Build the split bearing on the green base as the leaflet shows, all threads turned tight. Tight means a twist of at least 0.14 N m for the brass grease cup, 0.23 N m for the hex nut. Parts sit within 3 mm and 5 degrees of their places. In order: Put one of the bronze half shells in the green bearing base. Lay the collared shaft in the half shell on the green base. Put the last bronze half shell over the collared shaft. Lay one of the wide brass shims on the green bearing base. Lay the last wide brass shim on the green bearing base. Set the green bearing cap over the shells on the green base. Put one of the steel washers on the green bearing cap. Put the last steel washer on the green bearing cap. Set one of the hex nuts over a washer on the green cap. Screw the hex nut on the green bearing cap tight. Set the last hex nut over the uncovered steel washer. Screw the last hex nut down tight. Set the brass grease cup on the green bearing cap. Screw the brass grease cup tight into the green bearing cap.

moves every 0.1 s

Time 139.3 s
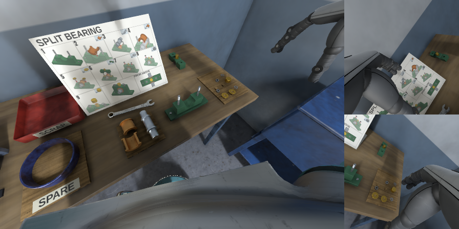C558 R572541315500600500480500598096t515488623i521606624m504606625e621495232 L482497328500600500520500402096t515512623i521394624m504394625e430478267

hold
B498496502
B492487508
B484475517
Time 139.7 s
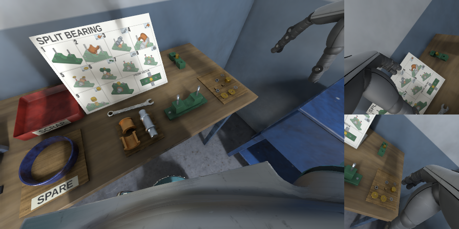C558 R572541315500600500480500598096t515488623i521606624m504606625e620495232 L482497328500600500520500402096t515512623i521394624m504394625e430478267

B477464524
B472456529
B470452532
B470451532
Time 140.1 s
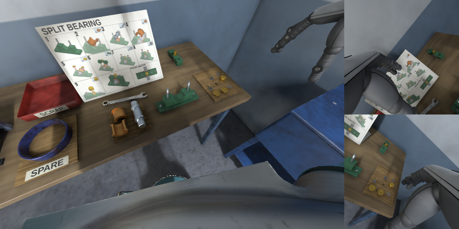C558 R572541315500600500480500598096t515488623i521606624m504606625e618495232 L482497328500600500520500402096t515512623i521394624m504394625e428478269

B471454530
B475460527
B481469521
B488480513
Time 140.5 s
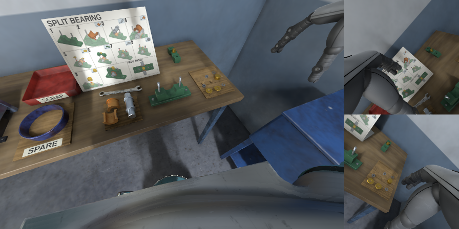C558 R572541315500600500480500598096t515488623i521606624m504606625e619495233 L482497328500600500520500402096t515512623i521394624m504394625e429478268

hold
hold
hold
hold
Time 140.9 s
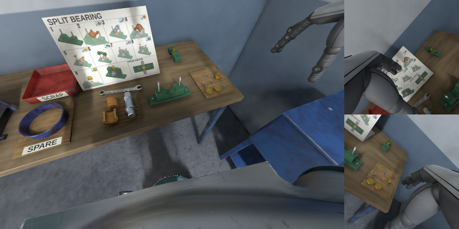C558 R572541315500600500480500598096t515488623i521606624m504606625e621495232 L482497328500600500520500402096t515512623i521394624m504394625e431478267

hold
hold
hold
hold
Ri499500500m500493500
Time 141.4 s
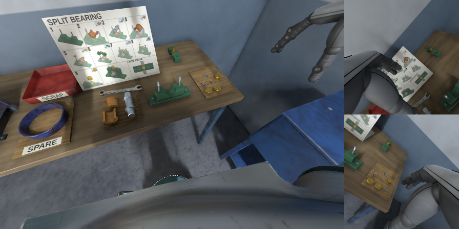C558 R572541315500600500480500598096t515488623i521606624m504606625e621495232 L482497328500600500520500402096t515512623i521394624m504394625e431478267

Ri497500500m500467494
Ri495500500m501445473
Ri495500500m502450457
Rm502474462
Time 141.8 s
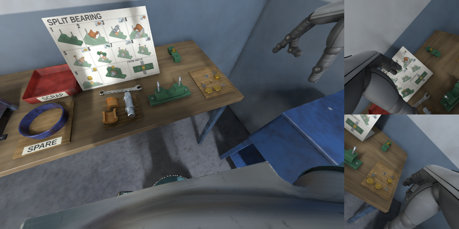C558 R572541315500600500480500598075t515488623i516605624m505551599e621495232 L482497328500600500520500402096t515512623i521394624m504394625e431478267

Rm501492479
Rm500497492
Rm500499494
hold
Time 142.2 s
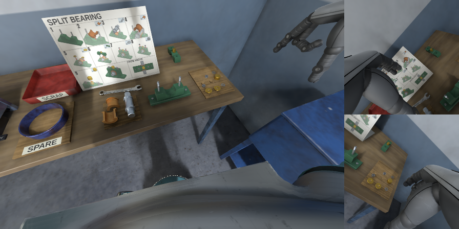C558 R572541315500600500480500598071t515488623i515605624m506543578e621495232 L482497328500600500520500402096t515512623i521394624m504394625e430478267

Rm500501498
R500500501
R502499503501500500500
R504498507502499501500e506509505
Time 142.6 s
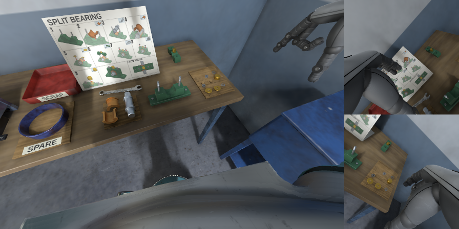C558 R572541315500600501480499598072t515488623i515605624m506544575e621495233 L482497328500600500520500402096t515512623i521394624m504394625e431478267

R507498511502499501500e511516510
R509498516503499501500e513520515
R511499521504499502500e514524518
R513500525504499502500e515528522
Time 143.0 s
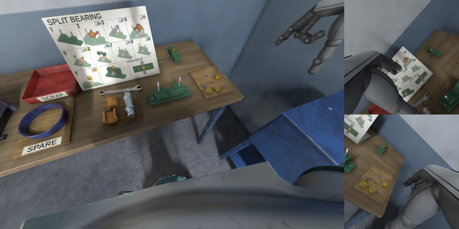C558 R576540322497600505478495597072t515488623i515605624m506544575e626503238 L482497328500600500520500402096t515512623i521394624m504394625e431478267

R514502528504500502500e514532526
R514505532504500502500e512536530
R513509535504500502500e509540534
R510513537503501501500e505541538
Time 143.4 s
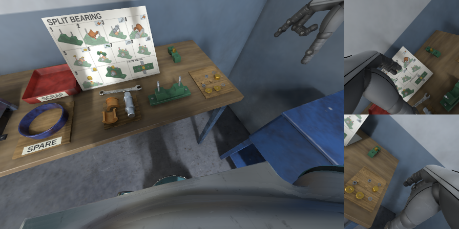C558 R581541334494599510478489597072t515488623i515605624m506544575e632518251 L482497328500600500520500402096t515512623i521394624m504394625e430478267

R507517538502501501500e500541541
R503521539
R497523539499501500500
R492526537498501499500
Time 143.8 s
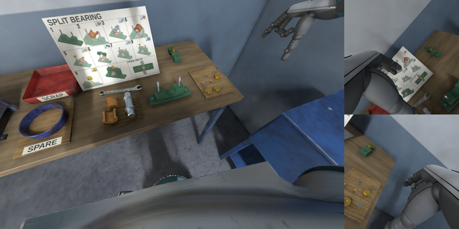C558 R583551352492599511479488597072t515488623i515605624m506544575e629537270 L482497328500600500520500402096t515512623i521394624m504394625e430478267

R486526535498500499500
R482525531497500498500
R479523527497500497500
R477521524497499497500
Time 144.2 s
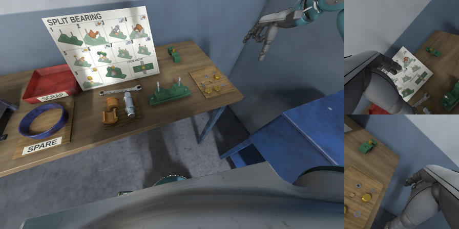C558 R577560364494600507479492597072t515488623i515605624m506544575e619549286 L482497328500600500520500402096t515512623i521394624m504394625e430478267

R476519520497499497500e474517527
R478516515497499497500e475516523
R481513511497499498500e479512518
R485509508498499498500e484507513
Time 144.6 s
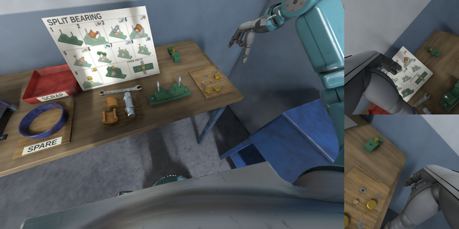C558 R567569372498600501477499597072t515488623i515605624m506544575e609556296 L482497328500600500520500402096t515512623i521394624m504394625e431478267

R489505506
R494503503500500499500
hold
hold
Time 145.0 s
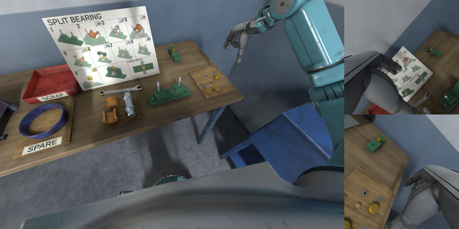C558 R564570374500600500477500597072t515488623i515605624m506544575e606557298 L482497328500600500520500402096t515512623i521394624m504394625e430478267

hold
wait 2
Rt500503501i500492502 L495509498t500498501i500502501m500503500
R500502500t500508502i500486502 L489520497501499500500t500492501i500508501m500508500
Rt500511501i500484497 L483530495t500489501i500511501m500512500
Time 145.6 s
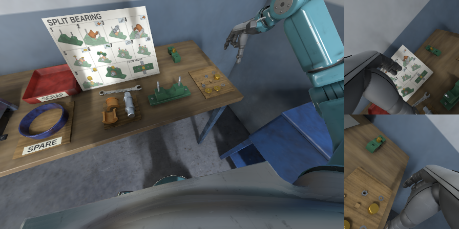C558 R564571374500600500477500597065t515491624i515597626m506544575e606557298 L480501327500600501521501402096t515509624i521398625m504397625e426479267

R500502500t500512500i500489493 L479537494501498500500t500488500i500512500m500512500
R500503500t500509498i500490486 L476542493502498501500t500488500i500511500m500512500e466511497
R500503500t500509493i501490486 L476544492502498501500t500488500i500511500m500512500e467512495
R500503500t500512485i500496492 L476545492501498500500t500491500i500505500m500503500e469514496
